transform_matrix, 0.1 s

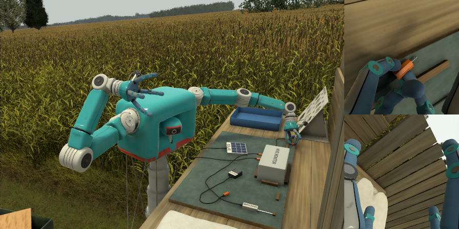R 316 -373 498, 97 23 -7, 24 -95 18, 126, tips 0 -73 123, 72 0 123, 0 72 123, -72 0 123. L 552 588 31, 36 -40 -84, 57 -62 54, 67, tips 0 98 106, 11 0 123, 0 17 79, -12 0 123. Base. Camera 1023 -1123 783, -60 73 -33, 77 63 0
right matrix: 0.025 0.243 0.970 0.316 0.191 -0.953 0.234 -0.373 0.981 0.179 -0.070 0.498; gripper: 0.126; thumb: 0.000 -0.073 0.123; index: 0.072 0.000 0.123; middle: 0.000 0.072 0.123; ring: -0.072 0.000 0.123
left matrix: 0.743 0.566 0.357 0.552 0.669 -0.624 -0.403 0.588 -0.005 0.539 -0.843 0.031; gripper: 0.067; thumb: 0.000 0.098 0.106; index: 0.011 0.000 0.123; middle: 0.000 0.017 0.079; ring: -0.012 0.000 0.123
base: 0.000 0.000 0.000

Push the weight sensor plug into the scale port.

right matrix: 0.025 0.243 0.970 0.316 0.191 -0.953 0.234 -0.372 0.981 0.180 -0.070 0.498
left matrix: 0.743 0.569 0.352 0.549 0.669 -0.625 -0.401 0.586 -0.009 0.534 -0.846 0.037; gripper: 0.068; thumb: 0.000 0.098 0.105; index: -0.004 -0.001 0.115; ring: 0.004 0.000 0.114
